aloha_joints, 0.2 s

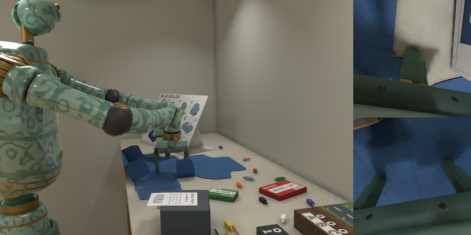R joints 72 10 -76 65 98 -93 -13, 552 -16 816, 0 20 -98, -100 -2 0, 100. L joints 74 28 -77 69 100 -101 -17, 573 205 812, -1 2 -100, 100 3 -1, 0. Torso joints 301. Base. Camera 362 -1135 1165, 19 97 -14, 98 -19 -3
[1.290, 0.483, -1.344, 1.200, 1.748, -1.771, -0.298, 0.00, 1.264, 0.179, -1.323, 1.132, 1.716, -1.623, -0.219, 0.90, 0.301, 0.000, 0.000, 0.000]

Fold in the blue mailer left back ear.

[1.293, 0.474, -1.341, 1.194, 1.755, -1.768, -0.302, 0.00, 1.253, 0.176, -1.323, 1.122, 1.700, -1.603, -0.235, 0.90, 0.301, 0.000, 0.000, -0.001]
